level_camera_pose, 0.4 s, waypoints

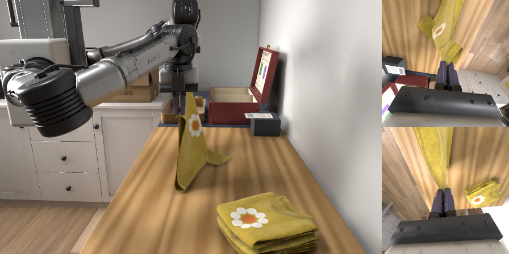R -31 191 751, 0 100 0, 100 0 -3, 4. L -18 114 974, 0 100 0, -100 0 4, 3. Base. Camera 427, 0 31 95, 100 1 0
R492548438500600500600500497004 L495528493500600500400500504003 B500500500

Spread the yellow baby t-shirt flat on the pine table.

R499530436500600500599500511000 L493511492500600500401500489000
